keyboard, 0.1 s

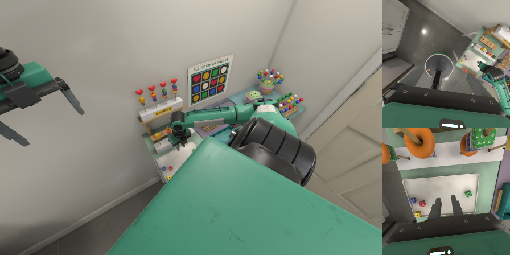R -58 682 454, 0 100 0, 79 0 61, 26. L -323 249 230, 0 100 0, 59 0 80, 110. Camera 775, 0 75 66, 100 0 0

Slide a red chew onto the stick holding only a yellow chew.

R> a13 f6 s20 q1
